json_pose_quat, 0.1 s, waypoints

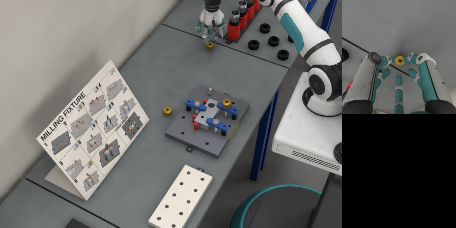R 620 -387 71, -1 0 -100, 92 -40 -1, 45, tips 0 -30 147, 29 -9 147, 18 25 147, -18 24 146, -28 -9 146. Base. Camera 18 1176 1497, 30 -58 -76, -90 -44 -2
{"arm": {"position": [0.620, -0.387, 0.071], "rotation": [0.005, -0.835, -0.550, 0.003], "gripper": 0.045, "thumb": [0.000, -0.030, 0.147], "index": [0.029, -0.009, 0.147], "middle": [0.018, 0.025, 0.147], "ring": [-0.018, 0.024, 0.146], "little": [-0.028, -0.009, 0.146]}, "base": [0.000, 0.000, 0.000]}

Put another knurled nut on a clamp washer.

{"arm": {"position": [0.622, -0.388, 0.048], "rotation": [0.000, -0.823, -0.568, -0.001], "gripper": 0.044, "index": [0.028, -0.010, 0.147], "middle": [0.019, 0.025, 0.146], "ring": [-0.017, 0.024, 0.146], "little": [-0.029, -0.009, 0.146]}}
